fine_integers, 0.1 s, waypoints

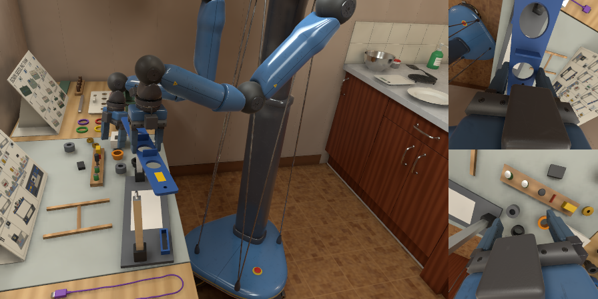R 379 -430 128, 26 3 -97, -16 -98 -8, 94. L 550 -109 301, 7 -5 -100, 82 -57 8, 58. Base. Camera 1177 461 813, -76 -39 -52, -50 86 8
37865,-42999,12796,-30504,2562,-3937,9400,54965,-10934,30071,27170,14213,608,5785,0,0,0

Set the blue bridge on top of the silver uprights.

37806,-42986,12798,-30494,2562,-3943,9400,53437,-15283,29571,28170,12759,313,4774,13,-51,0
